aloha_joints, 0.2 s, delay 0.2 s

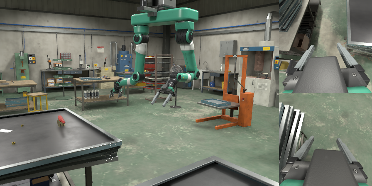R joints 90 -2 82 -29 -39 40, -74 -614 305, -31 -67 -67, -91 41 1, 80. L joints 1 -35 132 1 -48 -1, 274 200 412, 75 0 -66, 0 -100 0, 80. Torso joints 627. Base. Camera 1433 1091 723, -73 -66 -16, -67 74 1
[0.011, -0.612, 2.305, 0.014, -0.838, -0.017, 1.00, 1.568, -0.033, 1.439, -0.512, -0.685, 0.702, 1.00, 0.627, 0.000, 0.000, 0.000]

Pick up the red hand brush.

[0.008, -0.611, 2.305, 0.011, -0.840, -0.013, 1.00, 1.569, -0.034, 1.440, -0.511, -0.684, 0.701, 1.00, 0.627, 0.124, -0.013, 0.056]
